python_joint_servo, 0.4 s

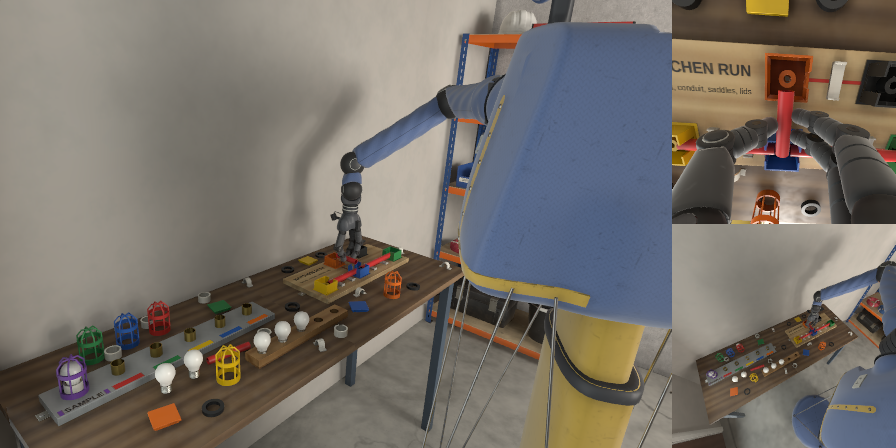R joints 87 78 -121 106 -57 -10 -128, 541 -617 73, 1 0 -100, -45 -89 -1, 15, tips 0 -19 176, 15 19 178, -15 19 177. Torso joints 910. Base. Camera 239 964 744, 21 -92 -32, -97 -23 5
arm.servo_j([1.521, 1.360, -2.115, 1.844, -0.988, -0.169, -2.238])
arm.gripper.move(0.015)
arm.move_thumb(0.000, -0.019, 0.176)
arm.move_index(0.015, 0.019, 0.178)
arm.move_middle(-0.015, 0.019, 0.177)
torso.move(0.910)
base.move(0.000, 0.000, 0.000)

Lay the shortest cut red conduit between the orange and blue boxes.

arm.servo_j([1.489, 1.344, -2.120, 1.824, -0.951, -0.173, -2.244])
arm.gripper.move(0.000)
arm.move_thumb(0.000, -0.012, 0.173)
arm.move_index(0.015, 0.013, 0.176)
arm.move_middle(-0.015, 0.013, 0.176)
